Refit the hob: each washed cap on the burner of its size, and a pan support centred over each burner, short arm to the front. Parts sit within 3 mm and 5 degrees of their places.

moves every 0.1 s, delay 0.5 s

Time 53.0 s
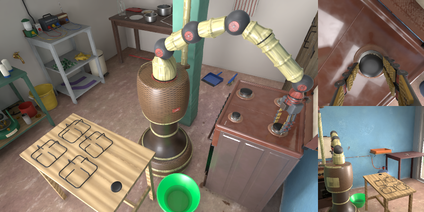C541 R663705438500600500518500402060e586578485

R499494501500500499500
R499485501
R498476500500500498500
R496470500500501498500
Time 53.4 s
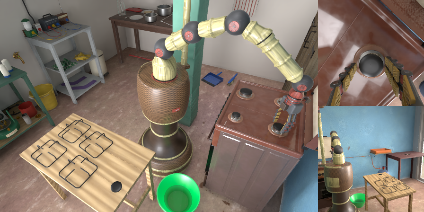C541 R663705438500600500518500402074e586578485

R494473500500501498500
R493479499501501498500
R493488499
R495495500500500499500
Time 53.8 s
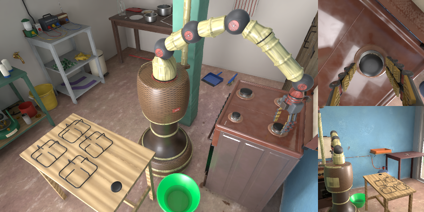C541 R663703438501600500518500402074e585576485

R498498501
R499498501
hold
R492497498501501499500
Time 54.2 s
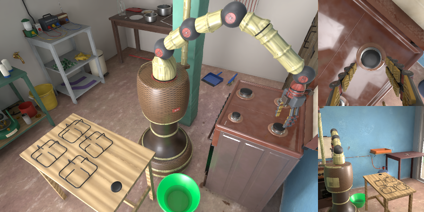C541 R661692438504600500517500401073e580569487

R480496495501502496500
R466496492501503493500
R455497490501505490500
R449499487502506488500
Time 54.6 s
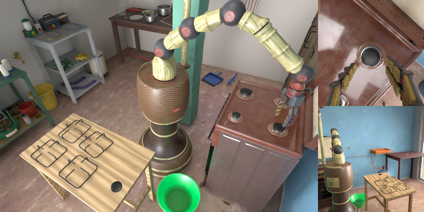C541 R660691438505600500517499401074e579568487

R447500486502507487500
R447501486501507487500
R446501487501507487500e465484488
R446501487501508486500
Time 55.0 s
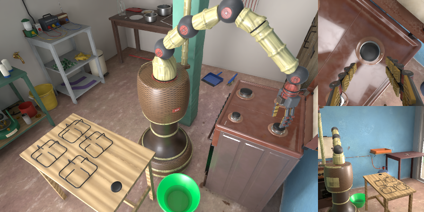C541 R653691436510599501514500401073e573562486

R446500486500508486500
R446501486499509487500
R447500486499509487500
R447500486499509487500
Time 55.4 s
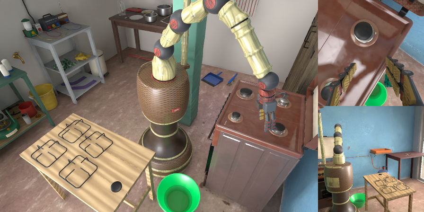C541 R632692430529596501504500400073e557552483

R447500485498509487500
R447501485498510489500
R447503485498510492500
R447505485499510495500
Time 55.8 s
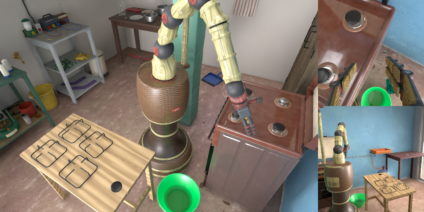C541 R609692424547588496492500400073e540547480

R447508486499511498500
R447510486500511499500
R447512486500511500500
R448513485500511501500
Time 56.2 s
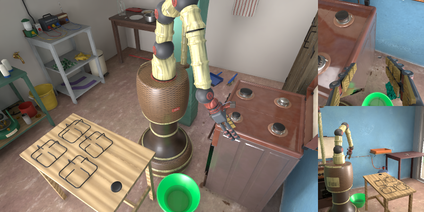C541 R586693418562578486479500402073e524550479

R448513486500511501500
R448513486500511501500
R447513485500512501500
R448512485500512501500
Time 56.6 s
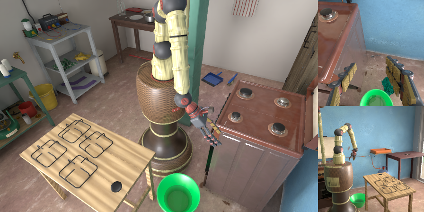C541 R564697412563574476464500407073e512553477

R448512486500511502500
R448513486502511504500
R448513485503511505500
R448513485505511507500
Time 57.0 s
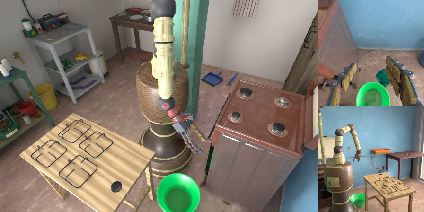C541 R541703406559574466450501414073e501557474

R447512485507511509500
R447512485509511510500
R448512486510511510500
R447513486510510510500
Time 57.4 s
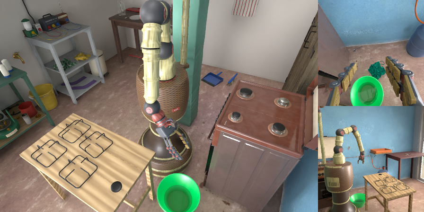C541 R516709399550576458435501424073e488561470

R447512486510510510500
R448512486510510509500
R449511486511509509500
R450512487511508508500
